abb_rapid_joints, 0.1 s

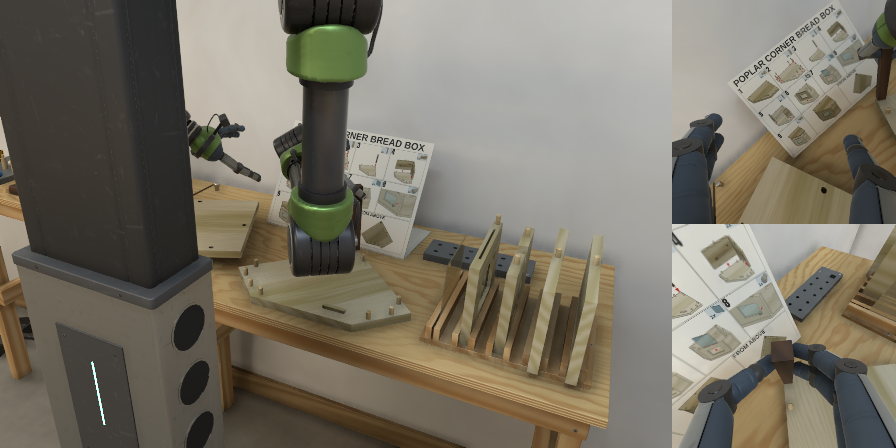R joints -36 -1 106 -33 -56 160, 548 -70 159, 51 -52 -68, -72 -70 0, 13, tips 0 -15 145, 12 15 146, -12 15 146. L joints 22 -13 126 51 -102 8, 501 206 232, 86 -33 -40, -50 -67 -54, 126, tips 0 75 145, 12 -74 147, -12 -74 147. Torso joints 763. Base. Camera -595 -559 654, 82 39 -42, 44 -90 2
T_ROB_R: MoveAbsJ [-35.8,-0.8,106.2,-33.4,-56.4,159.6], vmax, fine, tool0;
T_ROB_R: g_MoveTo 13.2;
T_ROB_R: Set_thumb [0.0,-15.3,145.3];
T_ROB_R: Set_index [11.5,15.0,146.4];
T_ROB_R: Set_middle [-11.5,15.0,146.3];
T_ROB_L: MoveAbsJ [21.8,-12.7,126.0,50.8,-101.9,8.4], vmax, fine, tool0;
T_ROB_L: g_MoveTo 126.1;
T_ROB_L: Set_thumb [0.0,75.2,145.4];
T_ROB_L: Set_index [11.5,-74.1,146.5];
T_ROB_L: Set_middle [-11.5,-74.1,146.5];
Set_torso [762.9];
Set_base [0.0,0.0,0.0];

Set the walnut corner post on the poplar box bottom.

T_ROB_R: MoveAbsJ [-35.8,-0.9,105.2,-33.8,-55.3,160.4], vmax, fine, tool0;
T_ROB_R: g_MoveTo 0.0;
T_ROB_R: Set_thumb [0.0,-0.7,139.8];
T_ROB_R: Set_index [11.5,2.9,141.2];
T_ROB_R: Set_middle [-11.5,1.7,141.4];
Set_base [0.0,0.1,0.0];
